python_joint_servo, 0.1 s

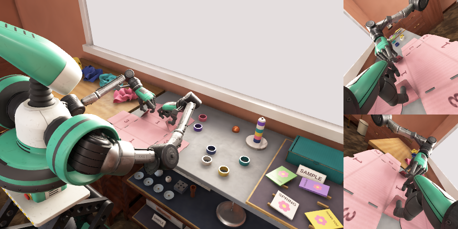R joints 61 13 -28 62 77 -87 -68, 597 -43 842, 0 21 -98, -1 98 21, 16, tips 17 25 107, 17 70 107, 6 43 74, -10 40 66, -21 39 59. L joints 59 15 -23 62 75 -90 -70, 600 80 840, 1 -22 -98, -1 98 -22, 18, tips 18 -23 108, 17 -69 108, 6 -44 74, -10 -40 66, -21 -39 59. Torso joints 200. Base. Camera -201 -716 1590, 65 52 -56, 63 -78 0
right.servo_j([1.070, 0.225, -0.493, 1.076, 1.340, -1.518, -1.182])
right.gripper.move(0.016)
right.move_thumb(0.017, 0.025, 0.107)
right.move_index(0.017, 0.070, 0.107)
right.move_middle(0.006, 0.043, 0.074)
right.move_ring(-0.010, 0.040, 0.066)
right.move_little(-0.021, 0.039, 0.059)
left.servo_j([1.033, 0.254, -0.395, 1.091, 1.310, -1.568, -1.218])
left.gripper.move(0.018)
left.move_thumb(0.018, -0.023, 0.108)
left.move_index(0.017, -0.069, 0.108)
left.move_middle(0.006, -0.044, 0.074)
left.move_ring(-0.010, -0.040, 0.066)
left.move_little(-0.021, -0.039, 0.059)
torso.move(0.200)
base.move(0.000, 0.000, 0.000)

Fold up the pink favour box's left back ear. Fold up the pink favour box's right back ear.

right.servo_j([1.045, 0.213, -0.478, 1.052, 1.356, -1.490, -1.227])
right.gripper.move(0.018)
right.move_thumb(0.017, 0.023, 0.108)
right.move_index(0.017, 0.070, 0.108)
left.servo_j([1.010, 0.241, -0.380, 1.063, 1.328, -1.542, -1.260])
left.gripper.move(0.019)
left.move_thumb(0.018, -0.023, 0.109)
left.move_ring(-0.010, -0.041, 0.066)
